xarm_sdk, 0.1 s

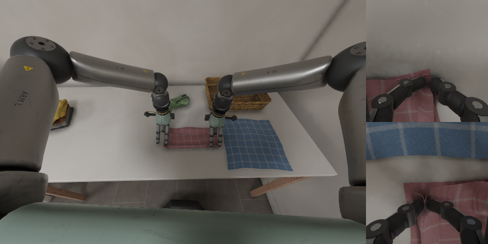R 539 -142 20, 3 1 -100, -100 -8 -3, 2, tips 0 -13 144, 23 92 138, 0 7 145, -23 93 137. L 541 117 20, 2 0 -100, 99 -10 2, 3, tips 0 13 144, 23 -93 137, 0 -8 146, -23 -95 136. Base. Camera 131 3 613, 61 3 -79, 4 -100 0
right.set_servo_cartesian([538.9, -141.6, 19.8, -178.3, 0.4, -85.3])
right.set_gripper_position(13)
right.move_thumb(0.0, -13.0, 144.1)
right.move_index(23.0, 92.3, 137.8)
right.move_middle(0.0, 6.6, 144.8)
right.move_ring(-23.0, 93.2, 137.1)
left.set_servo_cartesian([541.3, 117.0, 19.6, 178.7, -0.4, 84.1])
left.set_gripper_position(23)
left.move_thumb(0.0, 12.7, 144.5)
left.move_index(23.0, -93.3, 136.9)
left.move_middle(0.0, -8.4, 145.7)
left.move_ring(-23.0, -94.8, 135.9)
base.move(0.0, 0.0, 0.0)

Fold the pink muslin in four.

right.set_servo_cartesian([538.8, -141.5, 19.8, -178.3, 0.4, -85.3])
right.set_gripper_position(26)
right.move_thumb(0.0, -14.0, 144.1)
right.move_index(23.0, 98.3, 132.8)
right.move_middle(0.0, 8.1, 145.5)
right.move_ring(-23.0, 98.2, 133.1)
left.set_servo_cartesian([541.3, 117.0, 19.5, 178.7, -0.4, 84.1])
left.set_gripper_position(26)
left.move_thumb(0.0, 11.9, 144.2)
left.move_index(23.0, -99.9, 132.2)
left.move_middle(0.0, -9.2, 145.9)
left.move_ring(-23.0, -99.9, 131.6)
